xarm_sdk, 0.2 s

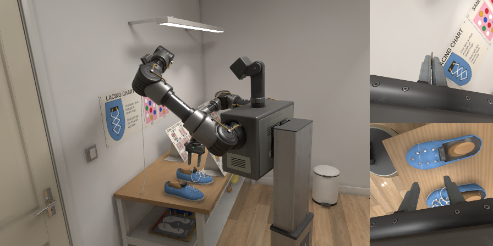R 493 -25 203, 7 14 -99, 96 27 10, 50. L 693 128 799, 98 -18 -6, -13 -42 -90, 4. Base. Camera -528 1070 852, 68 -69 -25, -73 -68 -7
right.set_servo_cartesian([492.6, -25.1, 203.4, 174.1, -6.8, 106.7])
right.set_gripper_position(386)
left.set_servo_cartesian([692.9, 127.6, 799.2, -93.5, -26.1, -98.7])
left.set_gripper_position(35)
base.move(0.0, 0.0, 0.0)

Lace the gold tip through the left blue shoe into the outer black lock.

right.set_servo_cartesian([491.2, -26.5, 204.1, 174.0, -6.9, 106.7])
left.set_servo_cartesian([636.4, 97.3, 798.1, -110.1, -24.6, -91.6])
left.set_gripper_position(0)
